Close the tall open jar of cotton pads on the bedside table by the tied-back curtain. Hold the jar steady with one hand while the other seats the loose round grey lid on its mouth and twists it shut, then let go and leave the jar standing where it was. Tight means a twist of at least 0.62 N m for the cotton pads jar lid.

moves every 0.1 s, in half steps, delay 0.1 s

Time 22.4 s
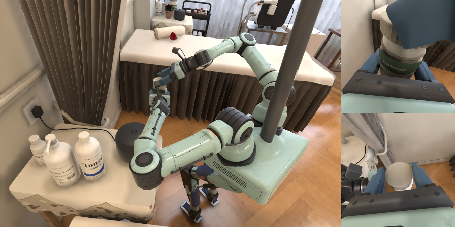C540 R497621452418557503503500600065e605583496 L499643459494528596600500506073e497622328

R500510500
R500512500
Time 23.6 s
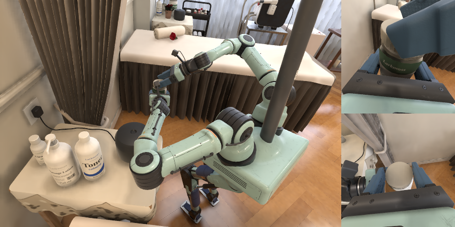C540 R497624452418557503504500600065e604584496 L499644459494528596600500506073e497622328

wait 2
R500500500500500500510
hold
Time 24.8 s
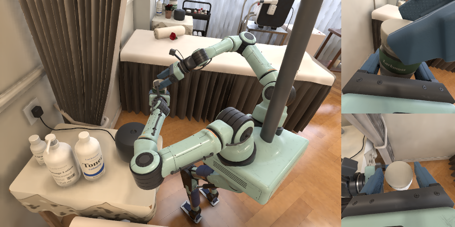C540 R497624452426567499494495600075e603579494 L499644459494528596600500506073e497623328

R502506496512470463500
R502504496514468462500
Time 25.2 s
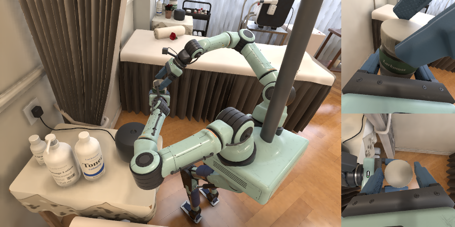C540 R498625452442581493476491597075e598577491 L499644459494528596600500506073e497623328

R504506498514470460500
R504504498514470460500
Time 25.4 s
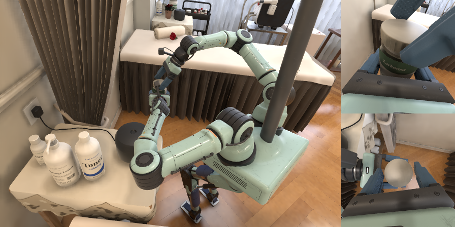C540 R498626452452587492467490594075e594577489 L499644459494528596600500506073e497623328

R504504500514470460500
R504502502514470460500
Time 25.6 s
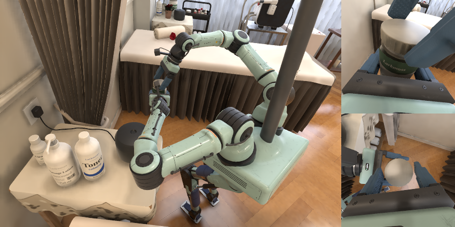C540 R498626451462592492458490590075e589578486 L499644459494528596600500506073e497623328

R504502502514470460500
R504500502514470460500
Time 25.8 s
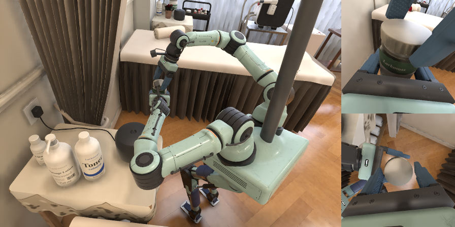C540 R499626452473596493449492586075e584578482 L499644459494528596600500506073e497623328

R504502502514470460500
R504500502514470460500
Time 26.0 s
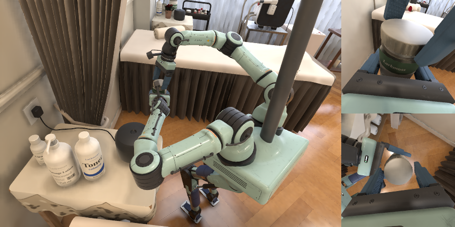C540 R499626452484599495442495581075e579579477 L499644459494528596600500506073e497623328

R504502502513458467500
R502500502510428479500
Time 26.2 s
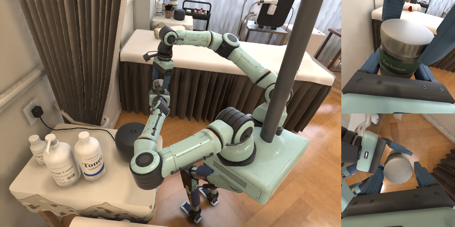C540 R499626452495600498434498575075e574580472 L499644459494528596600500506073e497623328

R502500502507396489500
R500500502504374498500
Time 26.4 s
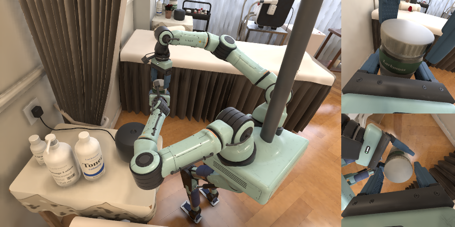C540 R500626452500600499417500557075e571580470 L499644459494528596600500506073e497623328

R500500500502366500500e494516503
R498500500500364500500
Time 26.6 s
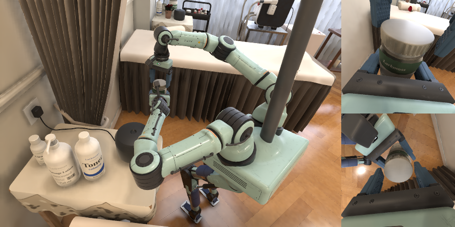C540 R500626452500600500403500523075e571581470 L499644459494528596600500506073e497623328

R498502500500364500500
R498500500500364500500
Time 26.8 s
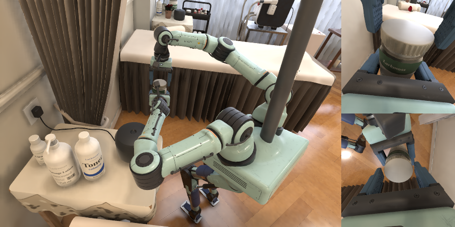C540 R500626452500600500401500485075e571583470 L499644459494528596600500506073e497623328

R500500500500380500500
R500500500500418500500
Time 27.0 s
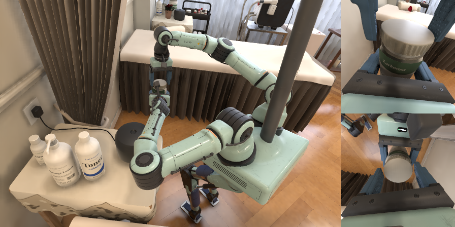C540 R500626452500600500413500451075e571583471 L499644459494528596600500506073e497623328

hold
hold
